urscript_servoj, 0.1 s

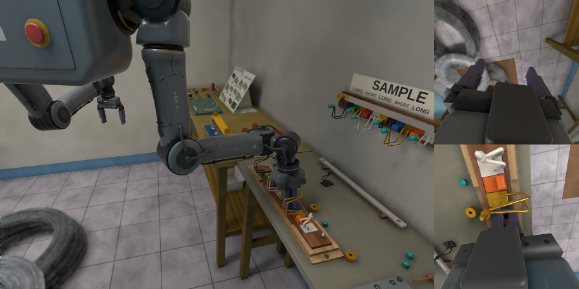R joints -10 0 50 95 60 -85 47, 119 -593 864, -15 -15 -98, -39 92 -7, 13. L joints 14 -4 7 89 -24 -104 17, 505 238 957, 0 0 -100, 0 -100 0, 94. Torso joints 592. Base. Camera -493 -440 1387, 88 13 -46, 15 -99 0
servoj([-0.1805, 0.0007, 0.8768, 1.6576, 1.0538, -1.4874, 0.8217]) # right
rq_move(220) # right
servoj([0.2436, -0.0701, 0.1301, 1.5605, -0.4194, -1.8145, 0.2988]) # left
rq_move(0) # left
set_torso([0.592])
set_base([0.000, 0.000, 0.0000])

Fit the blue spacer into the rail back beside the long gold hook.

servoj([-0.2041, 0.0558, 0.8352, 1.6170, 1.0728, -1.5616, 0.8396]) # right
rq_move(254) # right
set_base([0.000, 0.000, 0.0003])
